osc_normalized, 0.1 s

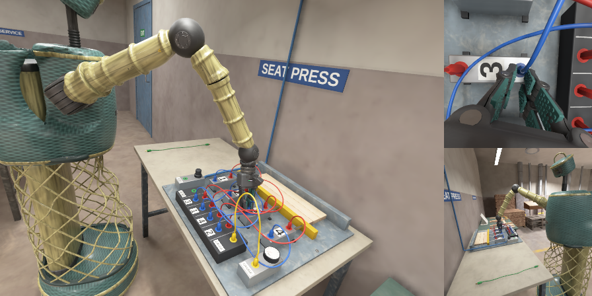R 759 -526 80, 1 -29 -96, -100 -1 0, 16. Base. Camera 370 -1215 649, 31 87 -38, 95 -28 12

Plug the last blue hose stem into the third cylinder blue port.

[0.001, 0.002, -0.001, 0.000, 0.000, 0.000, 0.52, 0.000, 0.000, 0.000]
